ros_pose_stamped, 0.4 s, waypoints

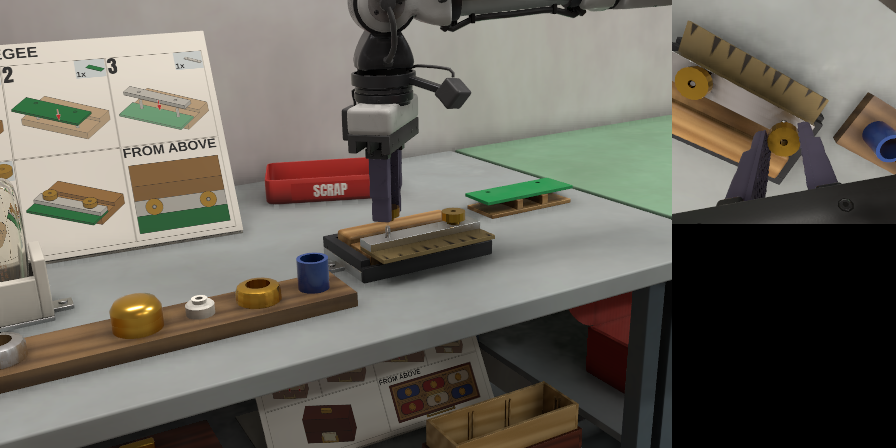R 673 267 879, 0 0 -100, -83 56 0, 27. Base. Camera -120 494 1128, 93 -20 -31, -22 -97 -5
pose: {position: {x: 0.6734, y: 0.2672, z: 0.8787}, orientation: {x: -0.468, y: 0.884, z: 0.000, w: 0.002}}
gripper: {position: 0.0266}
base: {forward: 0.0000, left: 0.0000, turn_left: 0.000}

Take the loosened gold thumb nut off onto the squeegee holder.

pose: {position: {x: 0.6915, y: 0.3063, z: 0.8930}, orientation: {x: -0.157, y: 0.988, z: 0.000, w: 0.002}}
gripper: {position: 0.0158}
